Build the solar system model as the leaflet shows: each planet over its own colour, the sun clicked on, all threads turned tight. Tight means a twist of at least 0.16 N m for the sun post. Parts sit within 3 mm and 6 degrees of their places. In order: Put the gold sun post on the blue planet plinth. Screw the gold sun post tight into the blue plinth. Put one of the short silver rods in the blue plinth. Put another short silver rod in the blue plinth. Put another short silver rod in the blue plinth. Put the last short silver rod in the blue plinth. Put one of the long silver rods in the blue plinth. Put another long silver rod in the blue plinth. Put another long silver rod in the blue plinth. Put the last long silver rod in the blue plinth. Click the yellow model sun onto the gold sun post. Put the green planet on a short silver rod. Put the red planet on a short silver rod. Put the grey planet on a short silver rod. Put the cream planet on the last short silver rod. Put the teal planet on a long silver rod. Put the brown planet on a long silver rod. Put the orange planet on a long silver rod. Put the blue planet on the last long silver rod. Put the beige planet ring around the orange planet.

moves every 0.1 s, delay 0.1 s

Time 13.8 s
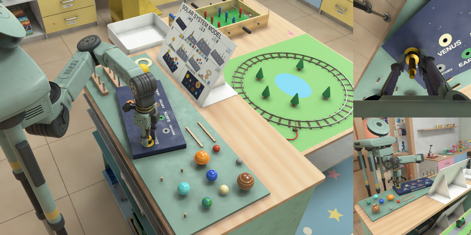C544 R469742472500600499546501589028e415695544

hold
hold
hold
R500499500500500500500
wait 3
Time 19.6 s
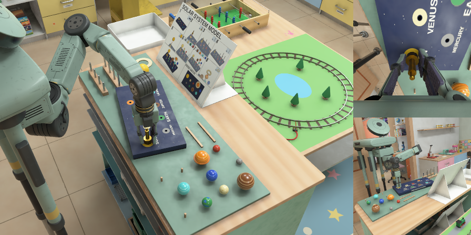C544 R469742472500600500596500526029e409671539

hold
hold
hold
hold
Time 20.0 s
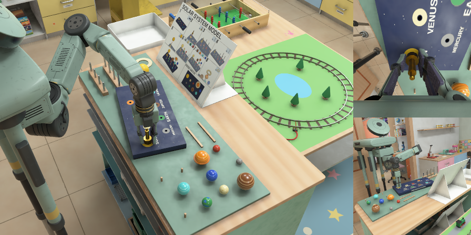C544 R469742472500600500596500526028e409671539

hold
R500500500500523500500
R500500500500545500500
R500500500500556500500e506527508
R500500500500556500500
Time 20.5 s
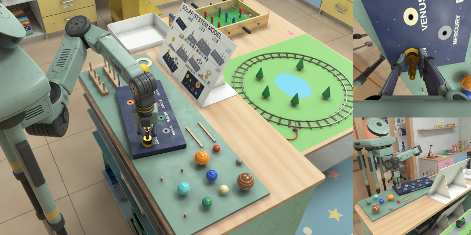C544 R469742472500600500599500486028e411677541

R500500500500556500500
R499500500500557500500
R499500500500557500500
R499499500500555500500e505522503
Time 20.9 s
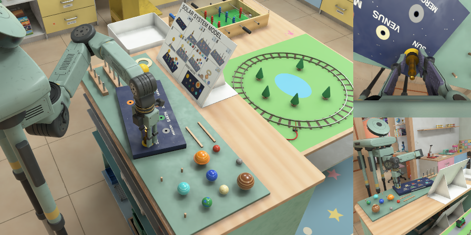C544 R469742472500600500566500425028e412684542

R499499500500556501500
R499499501500557501500
R499499501500557501500
R498499501500556500500e500508501
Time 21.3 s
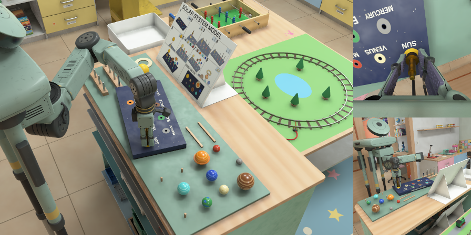C544 R470742472500600500493500400028e415692543

R499499501500556500500e498500501
R499499502500557501500
R499499502501556501500e500498500
R499499502501556501500e498494501
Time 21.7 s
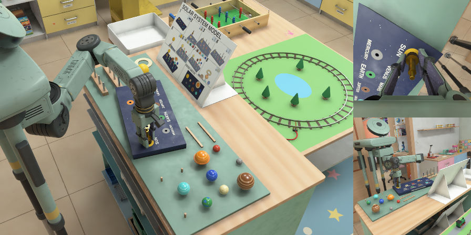C544 R469742472501600499423500437028e415695544

R499499502501555500500
R499499502501556500500e499497500
R500499502501556500500e499495500
R500499502501555500500
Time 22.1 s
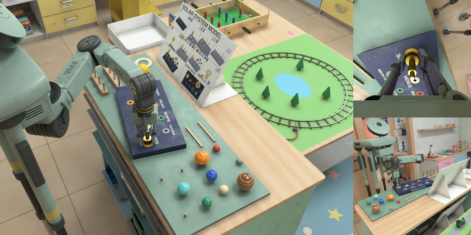C544 R469742472500600499402500521028e415694544

R500499503501556500500e500500500
R500499503501556500500e498493500
R500499502501556500500
R501499502501556499500e499497500
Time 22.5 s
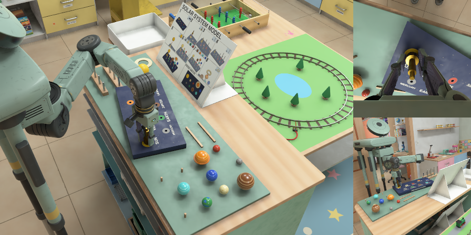C544 R469742472500600499439500579028e415694544

R501499502500556499500e497494500
R501499502500556499500
R501499502500556499500
R501499501500552499500
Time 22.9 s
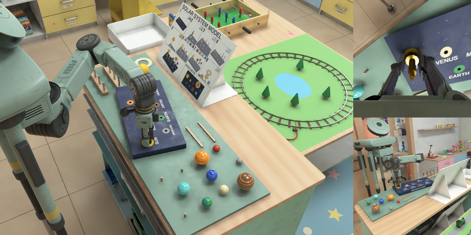C544 R469742472499600500515500599028e415694544

R501499501500533499500
R501499501500514500500
hold
hold
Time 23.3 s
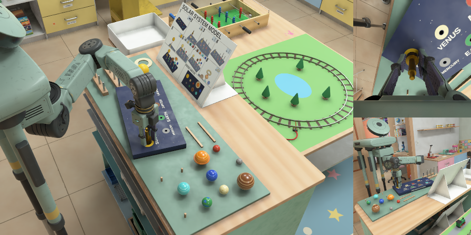C544 R469742472499600500562500579028e416699544

R500500500500500500500
hold
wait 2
R500500500500500500510
R500500500500500500508
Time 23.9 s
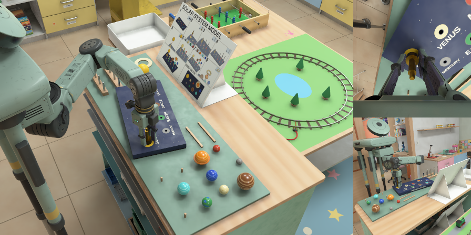C544 R469742472500600500562500579028e416699544

hold
hold
R500500500500498500500
R500499500500481500500
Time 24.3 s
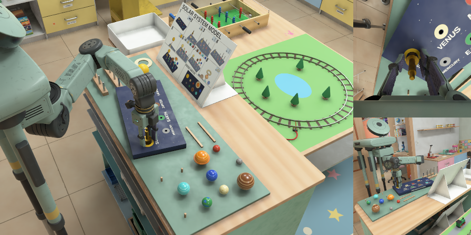C544 R469742472500600500562500579036e416699544

R501499501500460500500
R501499501500449500500
R500500500500446500500
R500500500500445500500
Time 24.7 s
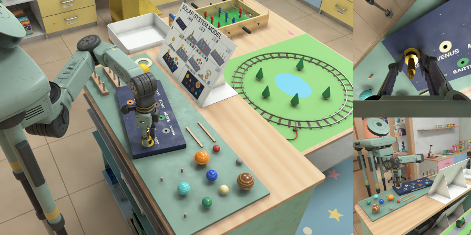C544 R469742472500600500511500599037e415694544

R500500500500445500500
R500499500500446500500
R500500500500446500500
R500500500500444500500
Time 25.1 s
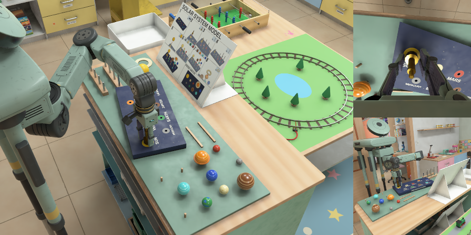C544 R469742472500600500437500578036e413687543

R500500500500445500500
R500499500500446500500
R500500500500445500500
R500500500500445500500
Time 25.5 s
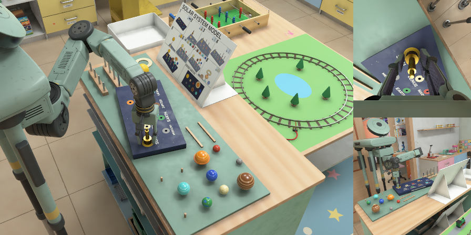C544 R469742472500600500401500511036e411678541

R500500500500445500500e497491498
R500500501500446500500e498498500
R500500500500445500500e500505502
R500500500500446500500e500503501
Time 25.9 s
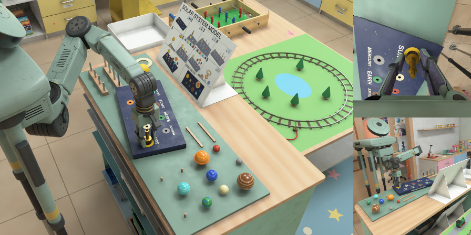C544 R469742473500600500423500437036e410674540

R500500500500446500500e500501500
R500500500501445500500e500500501
R500500500501444500500e500496499
R500500500500446500500e500502501
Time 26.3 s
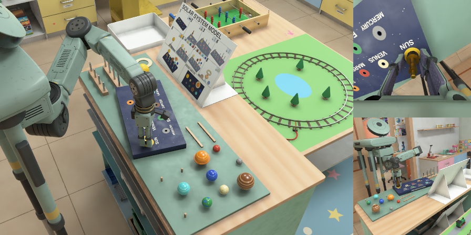C544 R469742472500600500490500401036e410674540

R500500500500445500500e499498500
R500500500500446500500e500502501
R500500500500445500500e500499499
R500500500500446500500e499499500
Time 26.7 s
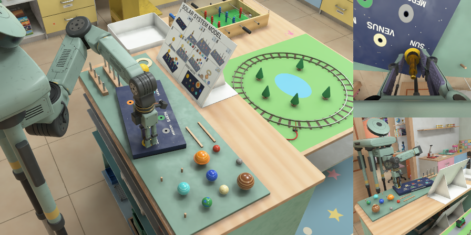C544 R469742472500600500570500428036e410674540

R500500500500445500500e500501500
R500500500500445500500
R500500500500447500500e497485495
R500500500500457500500
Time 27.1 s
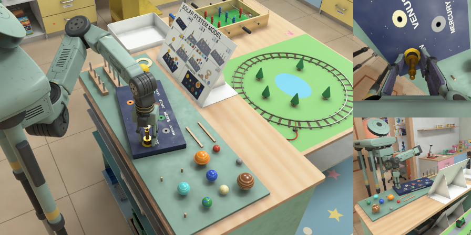C544 R469742472500600500599500490036e409673540

R500501500500471500500
R500501500500484500500
hold
hold
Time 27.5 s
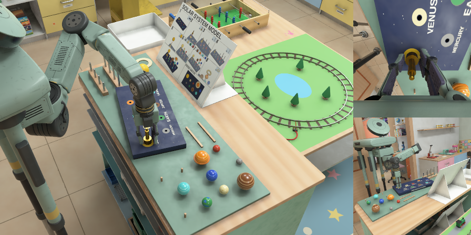C544 R469742472500600500596500527036e408668538

R500500500500500500463
hold
hold
hold
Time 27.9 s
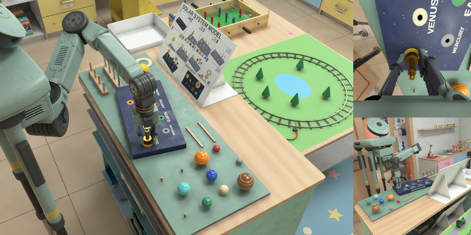C544 R469742472500600500596500527029e408667538

hold
hold
hold
hold
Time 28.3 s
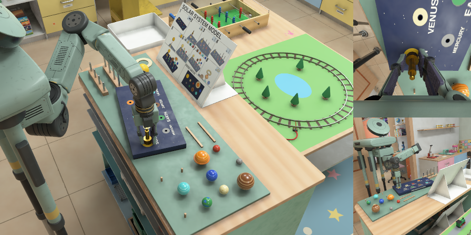C544 R469742472500600500596500527028e408667538

R500500501500523500500
R500500501500545500500
R500500500500556500500e506526508
R500500500500555500500
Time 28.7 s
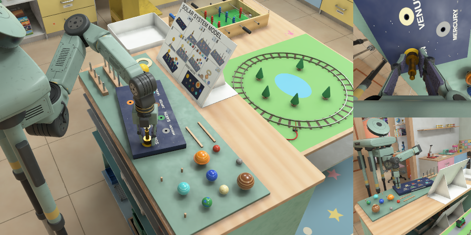C544 R469742472500600500599500487028e409671539

R500500500500557500500
R500500500500556500500
R499499501500557500500
R499499501500556500500e505523504
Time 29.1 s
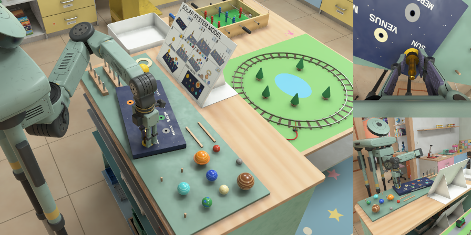C544 R469742472500600500560500420028e411680542

R499499501500557500500
R499499501500556500500
R499499501500555500500
R499499501500556500500
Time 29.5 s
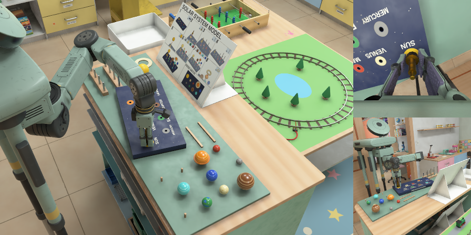C544 R469742472500600499474500403028e414691543

R499499501500556500500
R499499501501556500500e500501501
R499499501501556500500
R499499502501555500500e500500500
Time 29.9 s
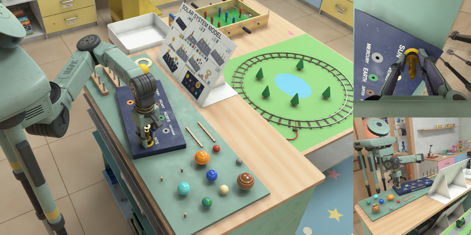C544 R469742472500600499418500443028e415694544

R499499502501557500500e498494500
R499499502501556500500
R500499502500555500500e500501500
R500499502500556500500e498494500
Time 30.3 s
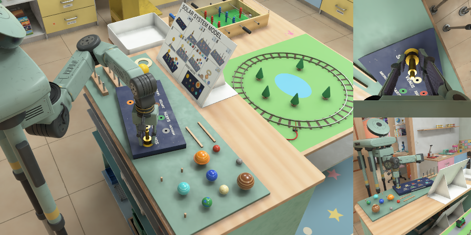C544 R469743472500600499402500521028e415694544

R500499502500556499500
R500499502501556499500e501504500
R500499502500556499500e498494499
R500499502500556499500
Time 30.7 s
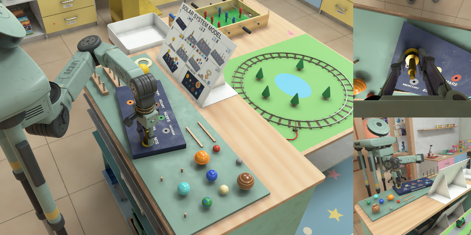C544 R469743472499600499456500590028e415694543

R500499502500555499500e499502500
R500499502500557499500e498495499
R500499502500557499500
R500499501500553499500
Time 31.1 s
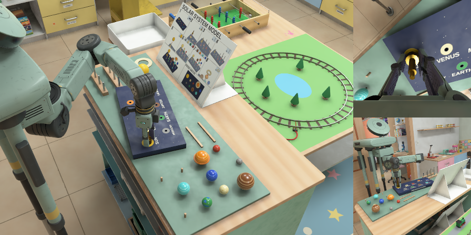C544 R469743472500600500524500597028e415694543

R500499501500533500500
R500499501500513500500
hold
hold
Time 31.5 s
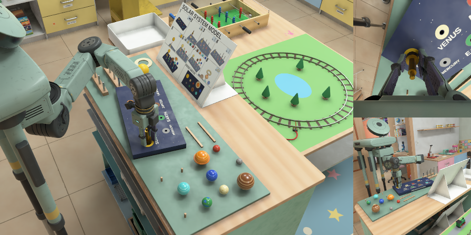C544 R469743472500600500560500580028e416696544

R500500500500500500500
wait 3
R500500500500500500510
R500500500500500500509
hold
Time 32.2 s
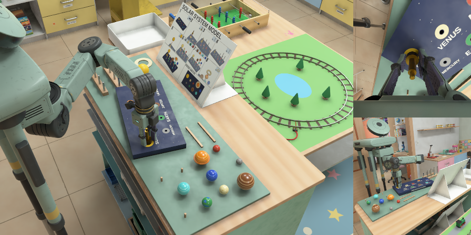C544 R469743472500600500561500579031e416696544

hold
R500500500500498500500
R500499500500481500500
R500499501500461500500
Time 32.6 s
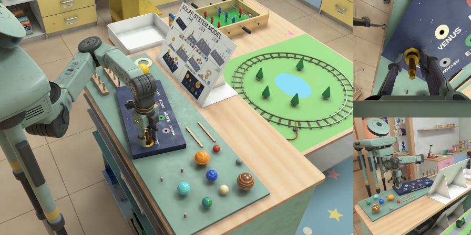C544 R469743472500600500553500585037e416696543

R500499501500448500500
R500499501500446500500
R501500500500445500500
R500500500500446500500
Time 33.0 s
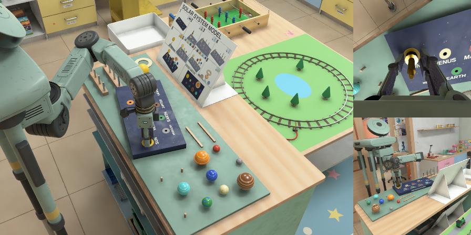C544 R469742472500600500480500598037e414688543

R500500500500445500500
R500499500500445499500
R500500500500446499500
R500500500500446500500
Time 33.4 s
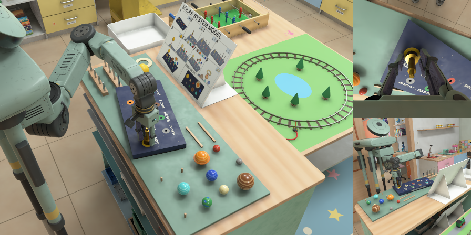C544 R469742472500600500422500563037e412682542

R500500500500445500500
R500500500500445500500
R500500500499446500500e497495499
R500500500499446500500e498499500
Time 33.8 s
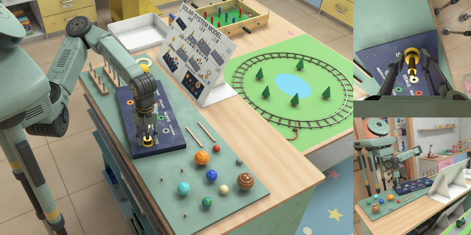C544 R469742472500600500402500480037e410673540

R500500500500445500500e501504501
R500500500501445500500e501500500
R500500500500446500500e499500500
R500500500500446500500e499501501
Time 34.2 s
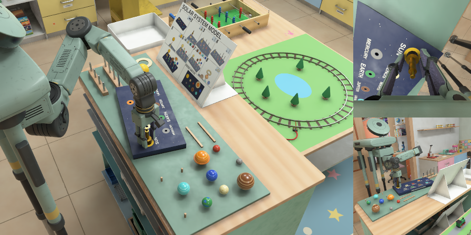C544 R469742472500600500436500423037e410674540

R500500500500445500500e499497499
R500500500500446500500e501502500
R500500500500445500500e499497499
R500500500500446500500e500502501
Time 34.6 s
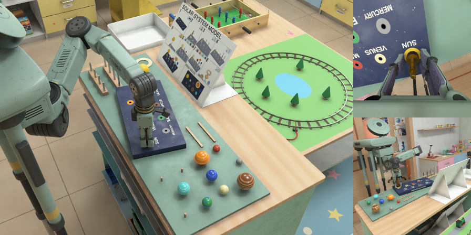C544 R469742472500600499519499402037e410674540

R500500500501444500500e500499500
R500500500500445500500e500500500
R500500500500446500500e500501500
R500500500500445500500e499496499
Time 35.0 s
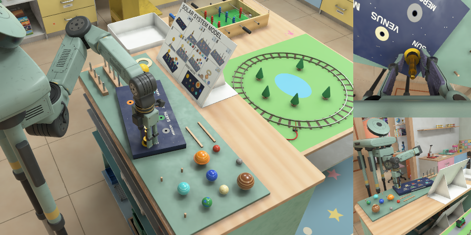C544 R469742472500600500583500444037e410674540

R500500500500445500500e501502500
R500499500500447500500e499498500
R500500500500456500500
R500501500500470500500
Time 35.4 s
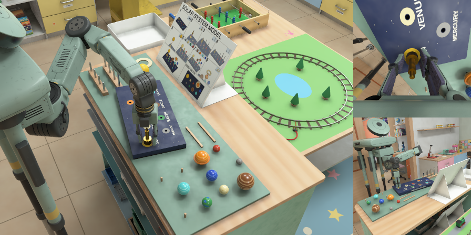C544 R469742472500600500600500507037e409673540

R500501500500484500500
hold
hold
R500500500500501500463
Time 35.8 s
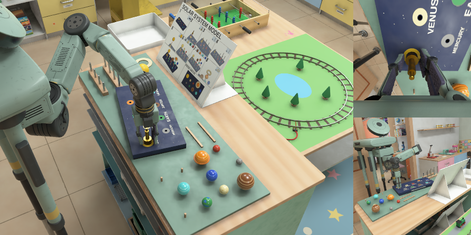C544 R469743472500600500596500527037e409670539

hold
hold
hold
hold
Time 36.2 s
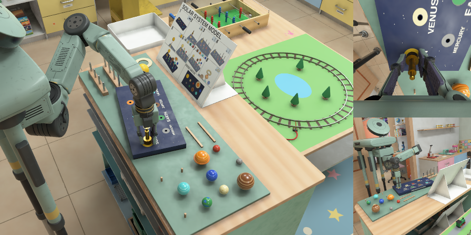C544 R469743472500600500596500527029e409670539

hold
hold
hold
hold
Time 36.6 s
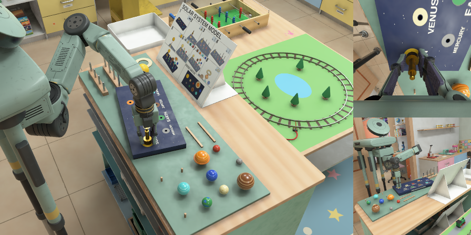C544 R469743472500600500596500527028e409670539

hold
R501500500500522500500
R501500500500544500500e505521507
R500500500500556500500
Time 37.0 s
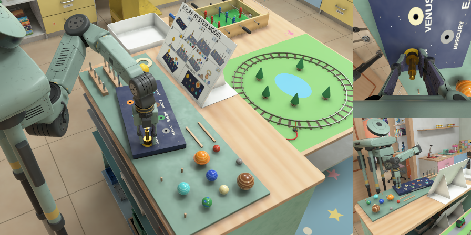C544 R469743472500600500600500507028e409671539

R500500500500556500500
R500500500500557500500
R500500500500555500500e505523505
R500500500500557500500
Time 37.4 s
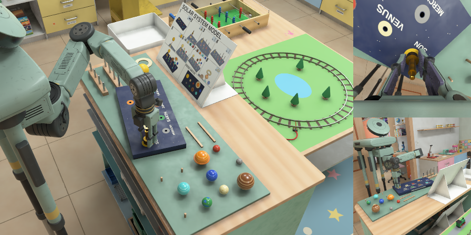C544 R469743472500600500574500433028e411680542

R499500500500556500500
R499500500500555500500
R499499501500556500500
R499499501500556500500e505521501
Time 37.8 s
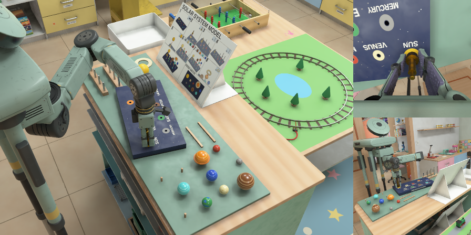C544 R469743472500600500494500400028e414691543

R499499501500557500500e504515500
R499499501500557501500e500499500
R499499501500555501500
R499499502500555500500e499502500
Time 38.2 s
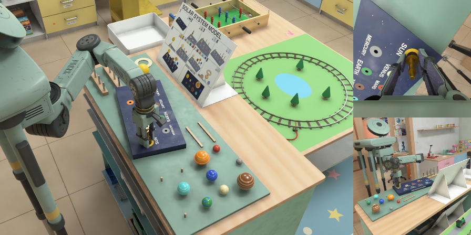C544 R469743472500600500430500428028e415694544

R499499502500557500500e499496499
R499499502501556500500
R500499502501556500500
R500499502501555500500e499495500
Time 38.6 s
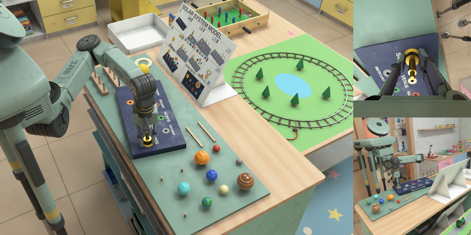C544 R469743472500600499401500511028e415696544

R500499502501556500500
R500499502501556500500e500502501
R500499502501556500500e499494500
R500499502500555499500e498494499
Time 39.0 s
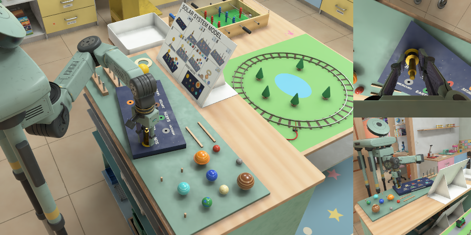C544 R469743472500600499431500572028e415696544

R501499502500556499500
R501499502500556499500e499497499
R501499502500556499500e498494499
R501499502500556499500
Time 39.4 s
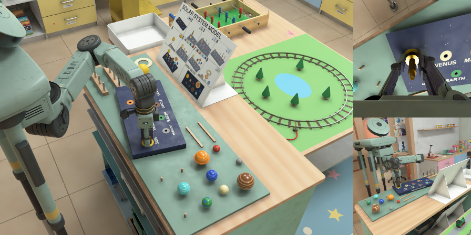C544 R469743472499600500504500600028e415695544

R501499501500553499500
R501499501500534500500
R501499501500514500500
hold
